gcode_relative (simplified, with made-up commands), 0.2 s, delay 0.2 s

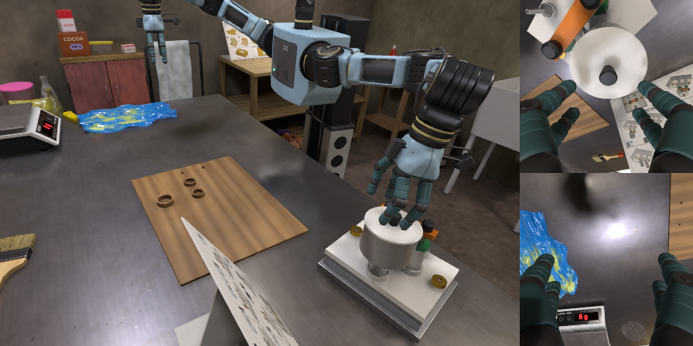R 525 -168 333, 0 0 -100, 0 100 0, 112, tips 19 -66 131, 19 66 131, -19 66 131, -19 -66 131. L 206 700 242, 18 -8 -98, 38 92 -1, 68, tips 19 43 131, 19 -41 131, -19 -41 131, -19 41 132. Base. Camera 587 1038 578, -31 -79 -53, -94 34 4

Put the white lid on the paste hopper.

T2 G91 G1 X11.5 Y-40.1 Z6.7 A0.0 B0.0 C0.0 S80.1
